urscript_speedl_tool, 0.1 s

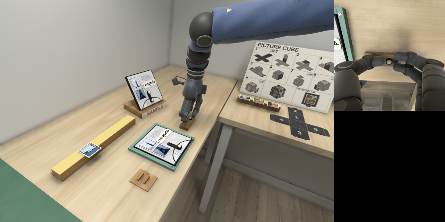R 116 394 602, 0 100 0, 47 0 88, 18, tips 0 -21 159, 15 19 160, -15 20 160. Base. Camera 415, 4 52 85, 100 -7 0

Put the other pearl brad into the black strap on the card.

speedl(in_tool([0.001, 0.000, 0.006, 0.00, 0.00, 0.00]), a=5)
rq_move(224)
set_thumb([0.000, 0.000, 0.000])
set_index([0.000, 0.000, 0.000])
set_middle([0.000, 0.000, 0.000])
set_base([0.000, 0.000, 0.00])
